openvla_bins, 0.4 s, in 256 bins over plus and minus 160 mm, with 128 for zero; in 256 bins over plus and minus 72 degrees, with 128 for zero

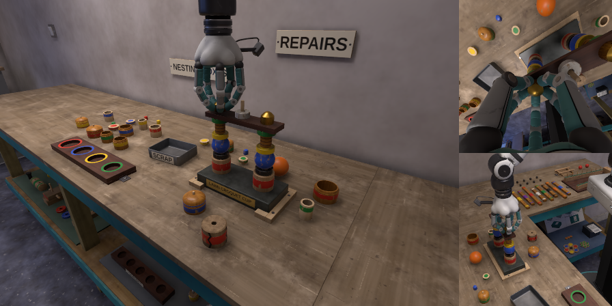R -23 -116 600, 0 89 45, -52 39 -76, 21, tips 0 -18 146, 18 -6 146, 11 15 146, -11 15 147, -18 -5 146. Base. Camera 387, -1 -89 -45

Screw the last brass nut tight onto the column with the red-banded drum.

128 128 128 128 127 128 34 128 119 132 139 124 134 135 138 135 121 139 135 116 125 135 128 128 128
